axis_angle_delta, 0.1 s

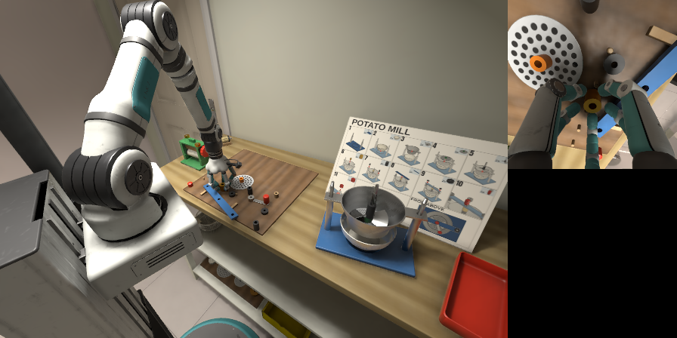R 402 316 1038, 0 0 -100, -94 34 0, 41, tips 0 -28 146, 27 -9 147, 17 23 147, -17 23 146, -27 -9 147. Base. Camera 96 -456 1650, 44 70 -56, 81 -58 -10

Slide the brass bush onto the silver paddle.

position: 0.0 -0.1 -0.2; rotation: 0.64 -0.72 -0.26 0.1; gripper: 4.1; thumb: 0.0 -0.1 0.1; index: 0.1 0.0 0.0; middle: 0.0 0.0 0.0; ring: 0.0 0.0 0.0; little: 0.0 0.0 0.0
